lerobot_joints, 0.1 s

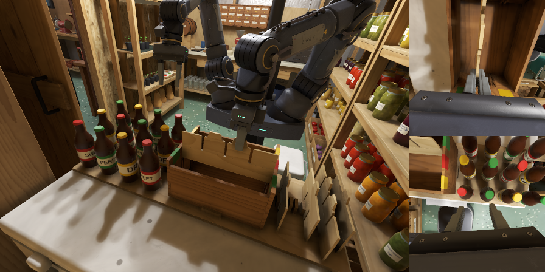R joints 15 -7 10 115 -17 54 -10, 382 -289 289, 29 5 -95, 17 -98 0, 49. L joints -20 50 9 66 -26 76 -55, 549 14 216, 0 0 -100, -100 1 0, 4. Torso joints 581. Base. Camera 979 64 500, -80 -28 -53, -36 93 5
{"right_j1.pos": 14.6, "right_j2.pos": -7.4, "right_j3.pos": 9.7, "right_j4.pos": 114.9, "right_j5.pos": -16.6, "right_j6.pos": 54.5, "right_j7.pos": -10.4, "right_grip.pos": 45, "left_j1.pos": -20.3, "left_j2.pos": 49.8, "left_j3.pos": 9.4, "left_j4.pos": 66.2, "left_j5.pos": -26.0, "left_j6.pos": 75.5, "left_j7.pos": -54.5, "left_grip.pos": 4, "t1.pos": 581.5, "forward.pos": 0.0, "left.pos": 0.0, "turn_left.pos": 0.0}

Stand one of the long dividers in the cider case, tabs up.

{"right_j1.pos": 14.6, "right_j2.pos": -7.4, "right_j3.pos": 9.7, "right_j4.pos": 114.9, "right_j5.pos": -16.6, "right_j6.pos": 54.5, "right_j7.pos": -10.4, "right_grip.pos": 45, "left_j1.pos": -19.0, "left_j2.pos": 52.1, "left_j3.pos": 8.7, "left_j4.pos": 69.8, "left_j5.pos": -26.9, "left_j6.pos": 69.6, "left_j7.pos": -53.6, "left_grip.pos": 0, "t1.pos": 581.5, "forward.pos": 0.0, "left.pos": 0.1, "turn_left.pos": 0.0}
